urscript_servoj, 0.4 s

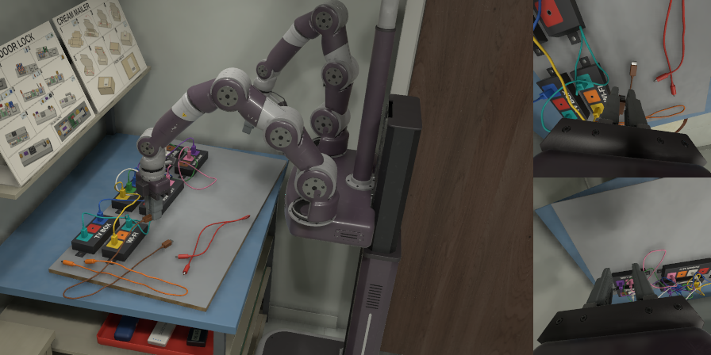R joints 17 -5 11 137 8 22 -19, 335 -260 208, 25 -2 -97, 8 100 0, 36. L joints 2 37 8 93 -1 42 57, 504 208 129, 1 1 -100, -85 52 0, 15. Torso joints 747. Base. Camera -17 1504 1074, 13 -85 -51, -98 -19 6
servoj([0.2930, -0.0803, 0.1912, 2.3990, 0.1334, 0.3844, -0.3287]) # right
rq_move(158) # right
servoj([0.0383, 0.6414, 0.1311, 1.6199, -0.0151, 0.7376, 0.9945]) # left
rq_move(214) # left
set_torso([0.747])
set_base([0.000, 0.000, 0.0000])

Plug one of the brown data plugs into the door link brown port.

servoj([0.2933, -0.0802, 0.1913, 2.3988, 0.1348, 0.3843, -0.3302]) # right
servoj([-0.0148, 0.5684, 0.1444, 1.6861, -0.0486, 0.7077, 0.7854]) # left
rq_move(228) # left
set_base([0.000, 0.000, -0.0001])
